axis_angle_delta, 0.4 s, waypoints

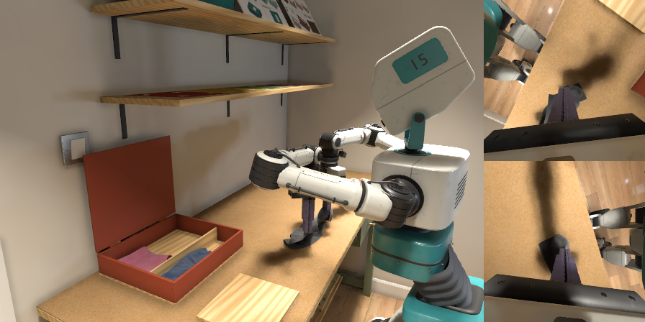R 372 -93 91, 0 -1 -100, -94 33 0, 2. L 345 108 80, -1 1 -100, 67 74 0, 2. Base. Camera -179 1092 596, 62 -75 -25, -77 -63 -1

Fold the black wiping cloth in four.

right position: 0.1 0.0 0.1; rotation: -0.25 -0.17 -0.95 1.4; gripper: 0.4
left position: 0.0 0.0 0.2; rotation: -0.09 0.01 1.00 1.3; gripper: 0.4
base: 0.0 0.0 0.0
